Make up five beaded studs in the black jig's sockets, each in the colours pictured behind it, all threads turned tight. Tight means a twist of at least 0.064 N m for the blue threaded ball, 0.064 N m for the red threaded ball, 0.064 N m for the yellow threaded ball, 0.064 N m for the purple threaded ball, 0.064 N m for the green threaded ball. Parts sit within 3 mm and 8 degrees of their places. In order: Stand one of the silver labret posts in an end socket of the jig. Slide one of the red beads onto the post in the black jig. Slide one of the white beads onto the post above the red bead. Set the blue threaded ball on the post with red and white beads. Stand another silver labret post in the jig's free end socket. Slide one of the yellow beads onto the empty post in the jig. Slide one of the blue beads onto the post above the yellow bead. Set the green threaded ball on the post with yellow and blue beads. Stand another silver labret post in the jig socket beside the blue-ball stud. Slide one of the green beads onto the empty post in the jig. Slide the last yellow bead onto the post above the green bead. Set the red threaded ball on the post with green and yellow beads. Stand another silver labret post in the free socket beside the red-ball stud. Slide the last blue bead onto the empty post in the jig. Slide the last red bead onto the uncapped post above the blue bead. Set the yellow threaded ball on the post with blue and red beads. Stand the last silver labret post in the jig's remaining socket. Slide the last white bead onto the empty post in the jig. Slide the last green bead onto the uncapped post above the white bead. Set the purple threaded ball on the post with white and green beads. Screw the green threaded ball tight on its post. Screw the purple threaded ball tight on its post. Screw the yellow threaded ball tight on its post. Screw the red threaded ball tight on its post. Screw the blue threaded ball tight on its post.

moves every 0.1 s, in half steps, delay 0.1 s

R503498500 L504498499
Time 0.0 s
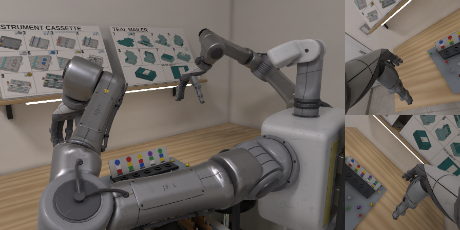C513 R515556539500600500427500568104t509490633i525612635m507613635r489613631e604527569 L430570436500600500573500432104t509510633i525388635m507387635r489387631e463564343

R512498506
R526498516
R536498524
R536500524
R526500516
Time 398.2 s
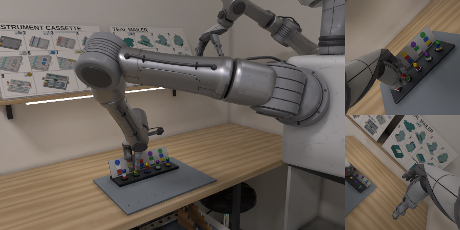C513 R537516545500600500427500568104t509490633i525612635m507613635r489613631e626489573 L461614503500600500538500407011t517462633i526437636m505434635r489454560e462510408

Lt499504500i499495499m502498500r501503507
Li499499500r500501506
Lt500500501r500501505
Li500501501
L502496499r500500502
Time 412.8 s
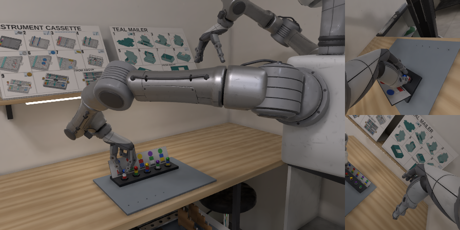C513 R537516545500600500427500568104t509490633i525612635m507613635r489613631e626489573 L451613495500600500401500488006t517461634i526439635m507439635r489453560e465526430

L503498498500472500500m500499500
L503500498500444500500t500501500i500499500m500499500
L503500498500412500500t500502500i500497500m500498500
L504498495500394500500t499505500i500493500m500494500r500501502e486460410
L504494495503390500500t499505500i500494500m500494500r500502505
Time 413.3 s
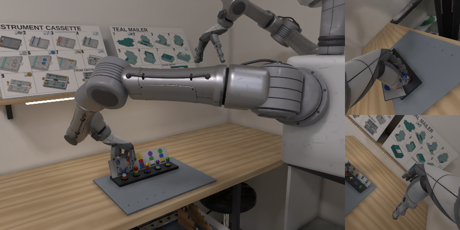C513 R536516545500600500427500568104t509490633i525612635m507613635r489613631e626489573 L451614495500600499414499449011t516464634i526437635m507436635r489453560e462523419

L503496498503390500500t500503500i500497500m500496500r500501506
L503496500501388502500m500499500r500501506
L504496502501388502500t500499500r500501505
L504496502501390502500r500502504
L504496502501390502500r500501503e518440551
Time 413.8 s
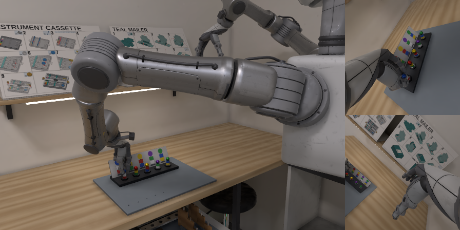C513 R536516545500600500427500568104t509490633i525612635m507613635r489613631e626489573 L451613495501600499508499400020t516468634i526432635m507431635r489456569e463505406

L501494502502388503500e513468550
L500498497500388503500e504506544
L502500496497390502500e494542536
L504502495496390501500e493558546
L504502495496390501500
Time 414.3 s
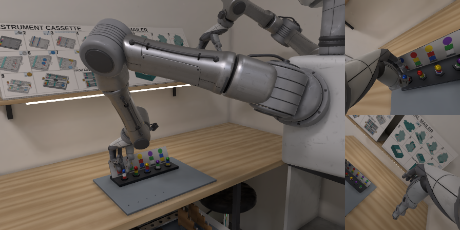C513 R537516545500600500427500568104t509490633i525612635m507613635r489613631e626489573 L451613496501600501584500446020t516467634i526432635m507431635r489456571e464504413

L503500498497390502500
L504498502497390502500e524518600
L504498502497390502500
L504496502497390502500e527526584
L504498499497390500500
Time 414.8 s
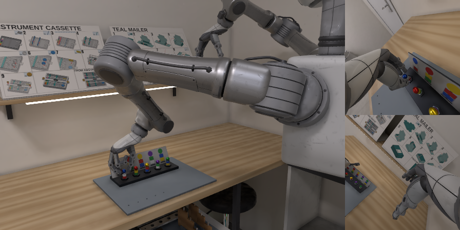C513 R537516545500600500427500568104t509490633i525612635m507613635r489613631e626489573 L451613496501600501591499542020t516467634i526432635m507431635r489456571e467512432

L503500498497390500500e536516582
L502500499497420500500e537496570
L502494503498466501500
L503494500498492501500
hold
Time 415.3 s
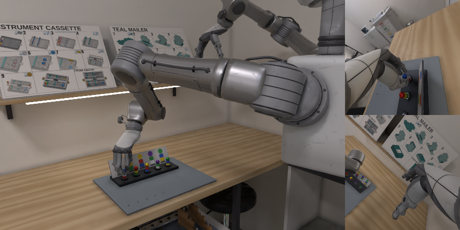C513 R537516546500600500427500568104t509490633i525612635m507613635r489613631e626489573 L451613496500600500537500593020t516467634i526432635m507431635r489456571e474514447

Lt500499500
L499500498500502500500t501496500i500504500m500504500
L499500498500504500500t501495500i500505500m500505500
L499500498500504500500t501495500i500505500
L500498497500504500500t501496500i500505500m500505500
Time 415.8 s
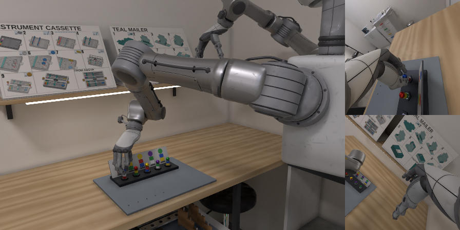C513 R537516545500600500427500568104t509490633i525612635m507613635r489613631e626489573 L451613496500600499538500592012t516464634i526436635m507435635r489456571e474514448

L503498498500506500500t500497499i500501499m500501499
Lt500494498i499502499m500502499r500500498
L500500497501504502500t500493498r500500497
L499500498501506502500t500493498i499504499m500503499r500500497
L500498497500536500500t500494498r500500497
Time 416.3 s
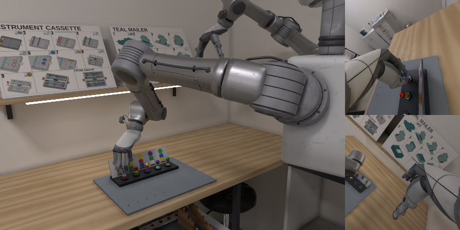C513 R537516545500600500427500568104t509490633i525612635m507613635r489613631e626489573 L451613496500600499542501591008t517461634i525437635m507436635r489456569e474513447

L500498497500580500500t500494498r500500497e490474472
L502498496502606499500t500493498i499505499m500503499r500500497
L504500495500612497500t500492498m500504499r500499497e472484432
L502500496502612499500t500491498r500499497e465502415
L500500497502614499500t500491497i499505498r500499497
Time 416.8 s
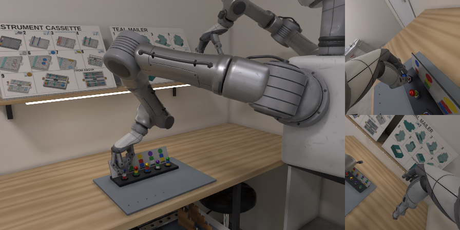C513 R537516545500600500427500568104t509490633i525612635m507613635r489613631e626489573 L451613496500600499590500543007t517461634i525437636m507437635r489456565e470508437

L502500496502614499500t500491497r500499497e466518389
L502500496502614499500t500491497
L502500496503614498500t500492497r500499498
L501498494503614498500t500491497r500499499e490504416
L499498496503612498500t500491497
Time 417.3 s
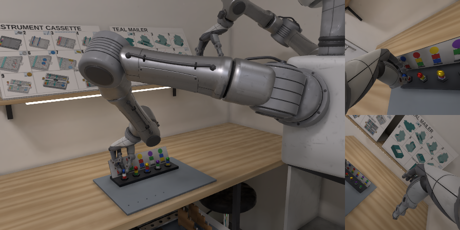C513 R536516545500600500427500568104t509490633i525612635m507613635r489613631e626489573 L451613496500600498583499444007t517461634i525438635m507438635r489454561e462510410

L500498497503612498500t500491498
L499498498503614498500t500491498
L499498498502614499500t500491498e504490541
L500498500502614499500t500491497
L500498497500614497500t500491497e495550552
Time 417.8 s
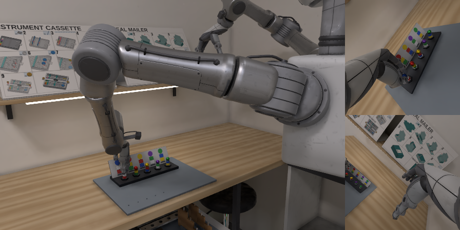C513 R536516545500600500427500568104t509490633i525612635m507613635r489613631e626489573 L451613496499600500494500400007t517461634i525438635m507438635r489454560e463506406

L499498498500614497500t500491497e493580549
L497500495497610500500t500492497e497590566
L498500497497578500500t500492497
L500498497499536498500t499492497
L502498499499508498500t499492498
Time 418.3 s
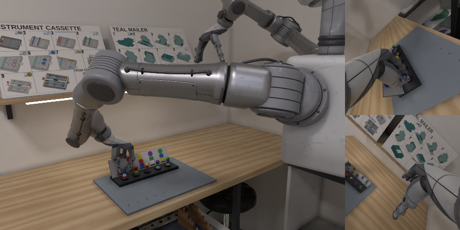C513 R536516545500600500427500568104t509490633i525612635m507613635r489613631e626489573 L451613495499600500415500447007t517461634i525438635m507438635r489454560e462520419

Lt499492498i500504499m500503499
Lt499495498i500503499m500501499
Lt499494498r500500501
L502498499t499495498i499502499
L502498499500496500500t500498500i500501500m500501500
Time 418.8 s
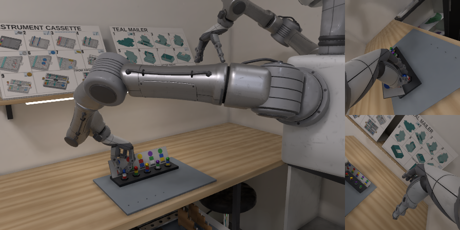C513 R536516545500600500427500568104t509490633i525612635m507613635r489613631e626489573 L451613495500600500414500450007t517461634i526438635m507437635r489454560e462521420

L502498499500492500500t500500501i500500501m500500501r500500499
L503498498500482500500t500501500i500499500r500500499
L503498498500468500500m500499500
L502498499501440502500t500501499i500499499
L502498499501412502500t500502500i500497500m500497500
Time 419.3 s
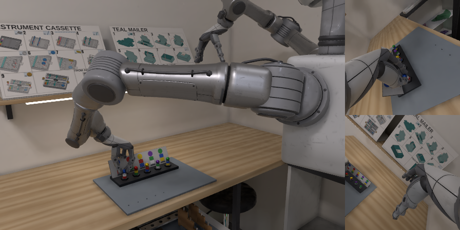C513 R536516545500600500427500568104t509490633i525612635m507613635r489613631e626489573 L451613495501600499421500438010t516463634i526437635m507437635r489454560e462520416

L503498498501396502500t499504500i500495500m500495500
L504496499500390500500i500496500m500496500
L506496501501388502500i500498500m500498500r500501502
L505496504501390502500r500501506
L504496502501390502500r500501507e515452543
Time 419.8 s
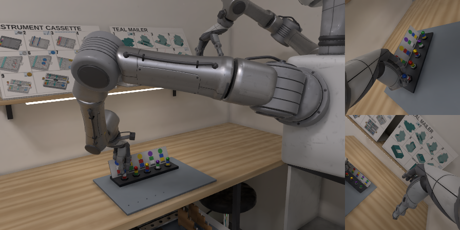C513 R536516545500600500427500568104t509490633i525612635m507613635r489613631e626489573 L451613495501600499501499400019t516467634i526432635m507432635r489454560e462508404

L500496500501390502500r500501506e509484540
L501500494500390503500r500501505e497522531
L502500496497390502500r500501504e492548537
L504502495496390501500r500501503
L505502497497390502500
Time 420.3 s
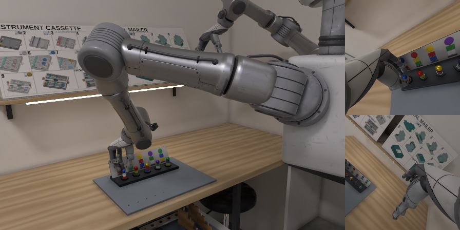C513 R537516545500600500427500568104t509490633i525612635m507613635r489613631e626489573 L451613496501600501585500447019t516467634i526432635m507432635r489456570e463507412

L504498502497390502500e520514598
L504498502497390502500
L504496502497390502500e528522595
L504498499497390502500
L502498499498390501500e527530574
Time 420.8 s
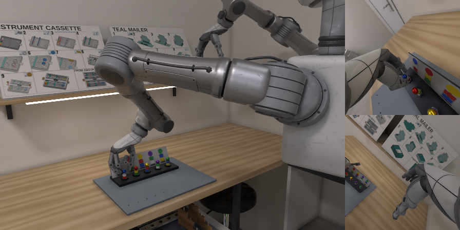C513 R537516545500600500427500568104t509490633i525612635m507613635r489613631e626489573 L451613496501600501590499544019t516467634i526432635m507432635r489457571e467512433

L502500499497392500500e536516580
L503498500497426500500e533502565
L504496502498468501500
hold
hold
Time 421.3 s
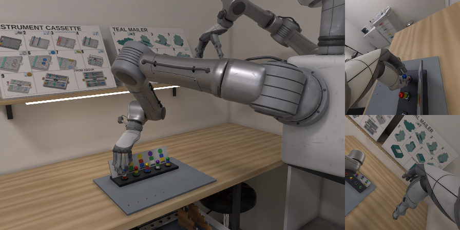C513 R537516546500600500427500568104t509490633i525612635m507613635r489613631e626489573 L451613496500600500537500593019t516467634i526432635m507432635r489457571e474514447

L500498497500504500500m500501500
Lt501496500i500504500m500504500
L500498497502504499500m500505500
L500498497502506499500t501496500i500504500m500505500
L500498497500506500500t501496500i500505500m500504500
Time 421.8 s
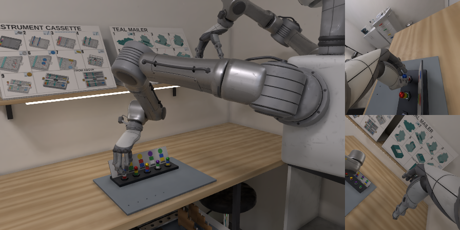C513 R537516545500600500427500568104t509490633i525612635m507613635r489613631e626489573 L451613496500600500539500592013t516464634i526435635m507435635r489457571e474514447

L500498497500504500500t500498500i500502500m500501500
L502498499500504500500t500497499m500502499r500500499
L502498499500512500500t500495498i499500499r500500497
L500500497500550500500t500494498i499501499m500503498
L500498497500588500500t500495498i499502499r500500497e489470466
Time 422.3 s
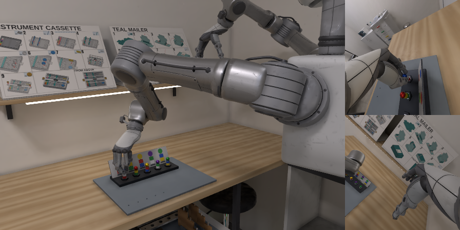C513 R537516545500600500427500568104t509490633i525612635m507613635r489613631e626489573 L451613496500600500549500587009t517462634i526437635m507437635r489456569e473512445

L502498496502608499500t500494499i499504499m500504499r500500497
L504498495502614499500t500493498r500500497e469490424
L502498496503614500500t500492498i499504499m499504499r500500497
L500498497503614500500t500491497r500499497
L503500498502614499500t500491498i500505499m499505498r500499497e470514394
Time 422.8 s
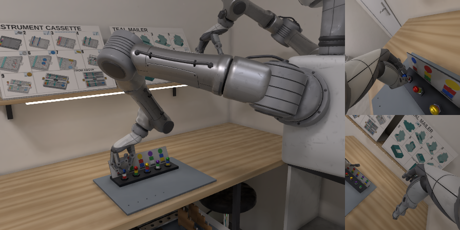C513 R537516545500600500427500568104t509490633i525612635m507613635r489613631e626489573 L451613496500600499598500518008t517462634i525437635m507438635r489456565e467508430

L505500497503614498500t500492498r500499497
L501498494503614498500t500492498r500499498
L501498494502614499500t500492497r500499498
L499498496502614499500t500492497r500498499
L500498497503614498500t500492497
